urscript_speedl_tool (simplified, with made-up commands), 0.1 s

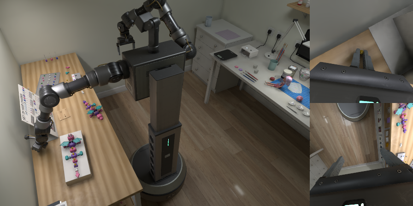R -222 883 1548, 0 100 0, -89 0 -45, 110. L -800 1280 916, -43 90 10, 24 0 97, 11. Base. Camera 1299, 0 68 73, 100 0 0

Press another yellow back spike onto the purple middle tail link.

right: speedl(in_tool([0.000, 0.000, 0.000, 0.00, 0.00, 0.00]), a=5)
right: rq_move(0)
left: speedl(in_tool([-0.046, 0.087, -0.131, 0.00, 0.00, 0.00]), a=5)
left: rq_move(254)
set_base([0.000, 0.000, 0.00])
